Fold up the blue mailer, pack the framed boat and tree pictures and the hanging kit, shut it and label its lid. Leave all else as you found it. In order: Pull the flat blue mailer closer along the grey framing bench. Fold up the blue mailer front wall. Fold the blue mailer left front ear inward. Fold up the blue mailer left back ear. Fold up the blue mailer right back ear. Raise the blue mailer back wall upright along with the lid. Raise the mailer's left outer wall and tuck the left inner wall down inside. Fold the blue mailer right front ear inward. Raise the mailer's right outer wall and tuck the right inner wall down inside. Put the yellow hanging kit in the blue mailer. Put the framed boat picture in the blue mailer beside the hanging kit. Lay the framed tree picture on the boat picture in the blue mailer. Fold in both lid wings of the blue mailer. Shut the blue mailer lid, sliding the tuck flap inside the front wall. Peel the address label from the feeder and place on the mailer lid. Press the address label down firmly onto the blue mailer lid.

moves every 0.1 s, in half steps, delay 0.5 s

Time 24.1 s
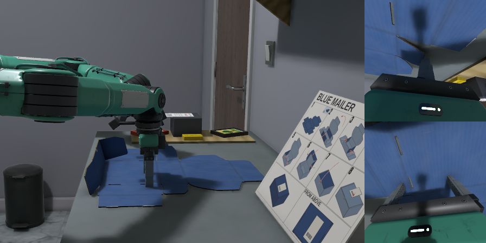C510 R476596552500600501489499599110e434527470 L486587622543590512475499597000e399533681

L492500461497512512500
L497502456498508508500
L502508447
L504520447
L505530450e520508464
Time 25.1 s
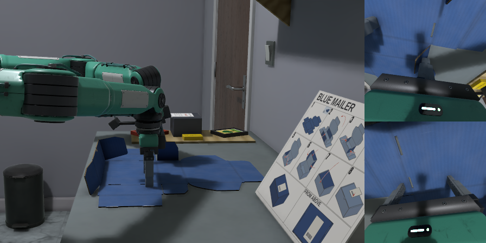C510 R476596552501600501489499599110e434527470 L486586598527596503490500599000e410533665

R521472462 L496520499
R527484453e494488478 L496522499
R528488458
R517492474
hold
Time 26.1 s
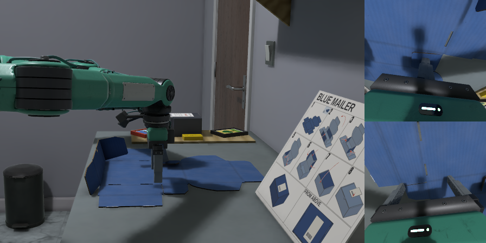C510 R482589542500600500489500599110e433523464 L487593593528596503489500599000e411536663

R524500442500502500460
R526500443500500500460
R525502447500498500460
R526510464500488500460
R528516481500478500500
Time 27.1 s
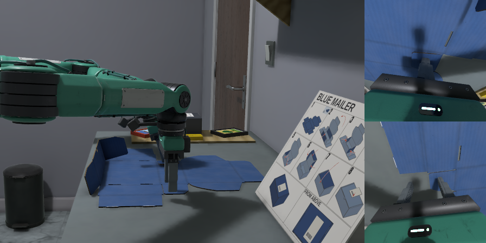C510 R493591521500600500481500598042e429525455 L487593593528596503489500599000e411536663

R497502526
R496502530
R496502522501500498500
R497498520506500485500
R497494520512500472500
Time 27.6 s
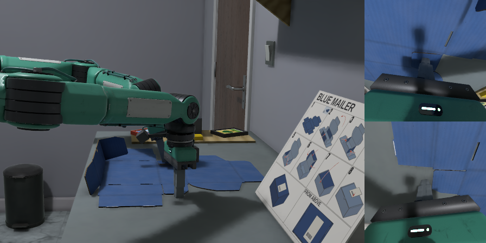C510 R497596522500600500469500595000e431528458 L487593593529596503489500599000e411536663

R497494520514502473500
R497492520511502480500
R494490521509504482500
R494490521509506482500
R494494521508506486500
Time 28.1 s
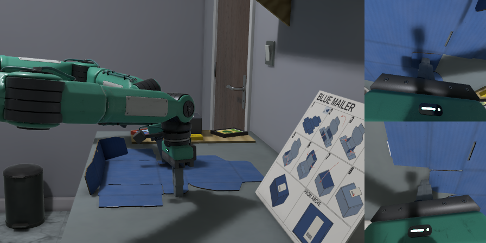C510 R497596523514599502471502596000e429528455 L487593594528596504489499599000e411536662

R493494519507508488500
R493494519508510486500e498496493
R492494521508512486500
R492492521507518488500
R490488520505524489500
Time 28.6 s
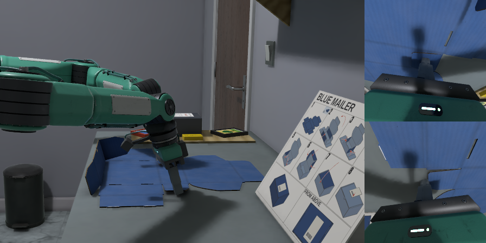C510 R497595524529596504477503597000e427527449 L487593594528596503489500599000e411536663

R490482520505522491500
R492476521506516493500
R493470527505508497500
R491468533
R493472542504496509500
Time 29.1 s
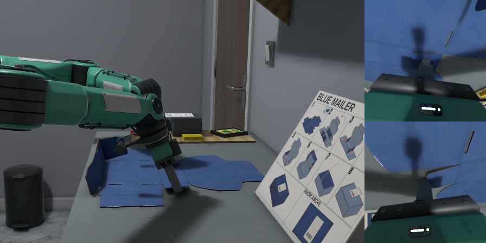C510 R496592524543591499498502600000e426526448 L487593594528596503489500599000e411536663

R493478548504490518500
R491492549502488517500
R485508548502486517500
R486502538500486515500
R485498533501488513500
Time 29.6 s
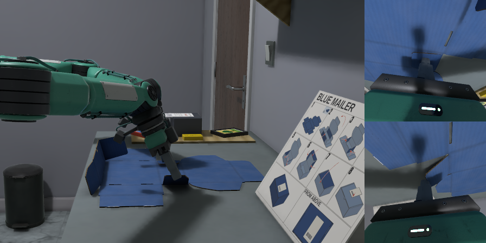C510 R496584528543590498503501600000e427522451 L487593594528596503489500599000e411536663

R487504542500492508500
R492508552
R494520554
R495528548
R496532536
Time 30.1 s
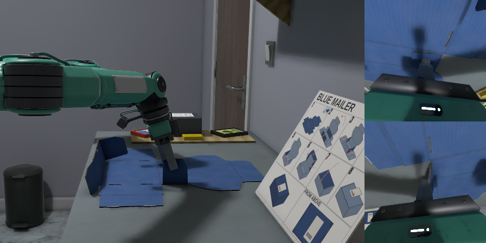C510 R493583540529596503491500600000e431522459 L487593594528596503489500599000e411536663

R495534526
R496536515
R498532506
R500520500
R500518500
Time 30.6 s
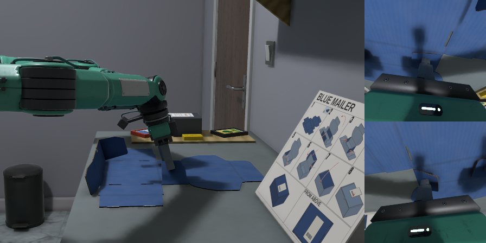C510 R491589552527596502490501599000e434525470 L487593594528596503489500599000e411536663

hold
hold
L499500498499500512540
L500478500499502520540
L505454514497502526540
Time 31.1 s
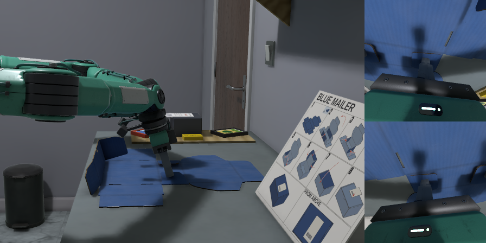C510 R491593554528596503490500599000e434527472 L487593594529596503489500599000e411536662

L508440531498500532540
L501428533496500536538
R501512498 L498426531496500536500
R501488488 L515460521496500536500
R503462474 L531498508497500532500
R505454452 L521514497499500520500
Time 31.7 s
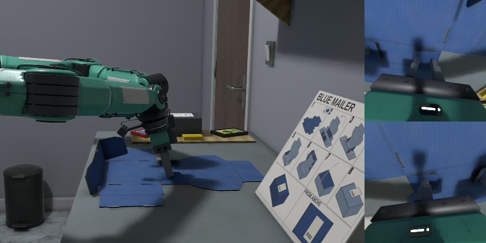C510 R491593554527596503490500599000e434527472 L488586596513599501490500599051e414532658

R498468437 L503514497
R479482439 L495526503
R460494450 L494540507
R436502475501500498500 L496538507e503514495
R423504500501500496500e490494477 L498524506
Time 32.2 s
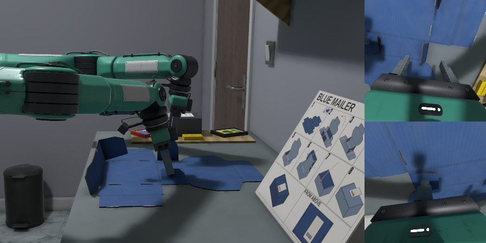C510 R492589551527596503490500599000e433524466 L493576601480598498490500600078e419528643

R448502507
hold
R498500501 L498500501
hold
hold
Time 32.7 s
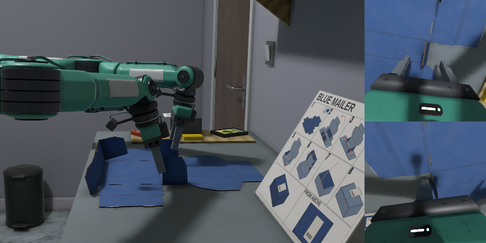C510 R481586539529596503490500599000e428522452 L492585602479598498490500600078e419532643

hold
R496496501
L498498501
hold
hold
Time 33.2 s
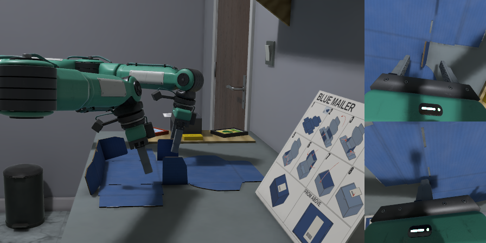C510 R477587539529596503490500599000e428522452 L492585602479598498490500600078e419532644

L496498501
hold
R491498518500500494540 L497498503500500500460
R483500549500500485540 L496498507500500500460
R479506554500500484540 L495498509500500500460
R478516529500500492540 L496498507500500500460
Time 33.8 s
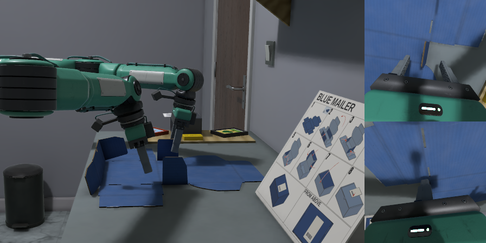C510 R477586539529596503490500599000e428522452 L492585602479598498490500600078e419532644

R484524504501500498540 L498498501500500500464
R493526496502500501540
R497532497502500501526
R498540499
R498536501
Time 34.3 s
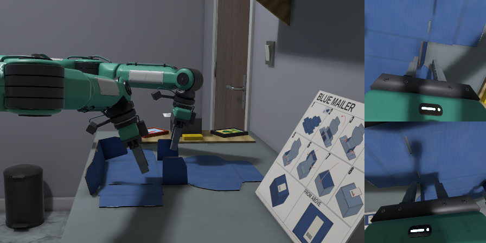C510 R473588548537593503490501599065e430522458 L492585604479598498490500600015e419532645

R498528499
hold
hold
L498498499499500502508
L496496499
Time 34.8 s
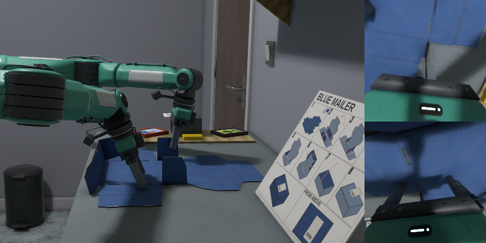C510 R472595548538592505490499599110e430526457 L492585604480598498490500599002e419532645

L486490498500500494500
L474482497500500484500
L459478497501500480500
R498528499498502501500 L450476493502502478500
L446484492501502473508
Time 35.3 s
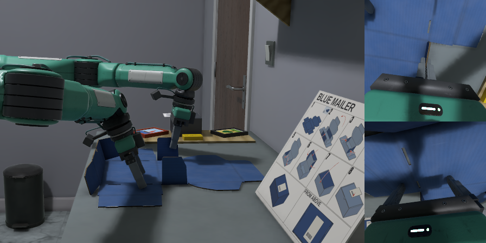C510 R472595548538592505490499599110e430527457 L492585604480598498490500599002e419532645

L443494489501504473500e467498562
L443508489501502473500e467500555
L447520490503502472500
L451532491503504474500
L458540493502504476500
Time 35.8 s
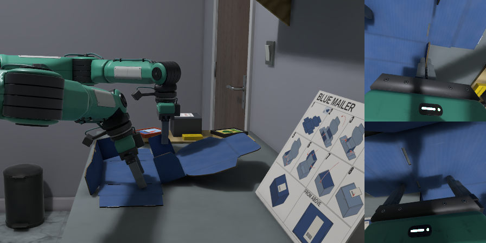C510 R472595548538592506488499599110e430526457 L483581604506600501488499599003e411531665

L469544494502504478500
R501524498 L479544494503502482500
R501512498 L489534495500502492500
R501498498
R501496498 L502518499
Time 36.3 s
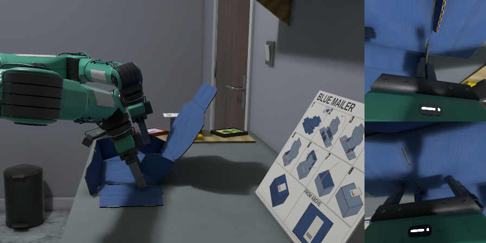C510 R472595548539592506488499599110e430526457 L471583602536593504488500599003e402532678

L502516499499502502500
hold
hold
hold
hold
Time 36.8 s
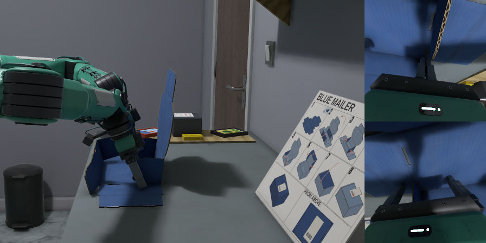C510 R472594548537593504489500599110e430526458 L468587602545589505489500599003e400534680

R502500499
hold
hold
hold
R500500485499498504460 L498516499500502492490
R499502473500496508460 L496518499502502486500
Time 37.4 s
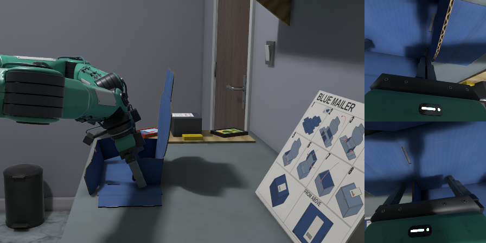C510 R472594548537593504490500599110e430526458 L468587601545589505489500599003e400534681

R499504473499498510460 L496516499501500490500
R501506482499500512460
R501506488498500508460
R500506492499500502460
hold
hold
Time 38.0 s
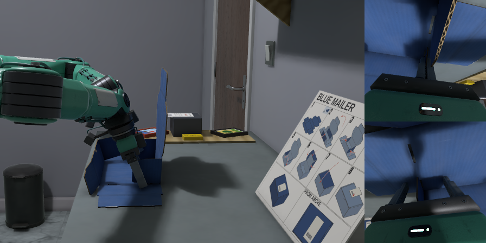C510 R473595544534594504488500599069e429526454 L467588601553585506490500599002e398536682

hold
R499514502 L500510500499500504511
R499522502 L500502500
L502458501e501474502
L500418508499502504500e498452508
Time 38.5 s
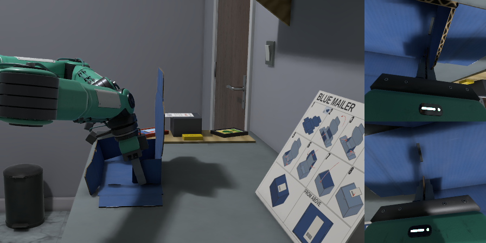C510 R473595542530595504489499599002e429526453 L467588601553584506489500599002e398536682

R498524499 L490428539494502513500
L476458572492500523500
L472472588489500526500
L474472590489500526500
L472472588489500526500e446486546
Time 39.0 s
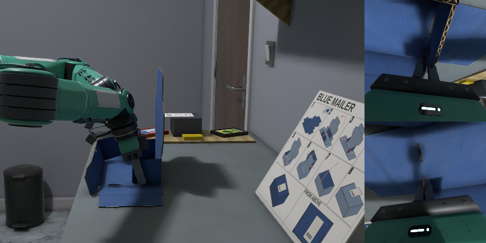C510 R473595542530595504489499599002e429526453 L467582601552585505490500599013e398531682

Re504508507 L473476584488500528500e450486538
R499522502503498503500 L479498577486502527500
R499522502510498503500 L484524568484504527500
R499522502514498504500 L487542563484504529500
R499522502515498504500 L489552557483504526500
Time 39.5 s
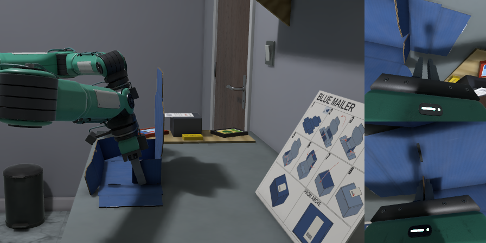C510 R473595542530595504489499599002e429526453 L461571622533594497489507599013e383527697

R499522502517498505500 L493562533486502515500
R499522502517498505500 L498570508491500504500
L500554492494500500500
R499522504 L502528486494500498500e502506499
L503504480490500497500e500500500
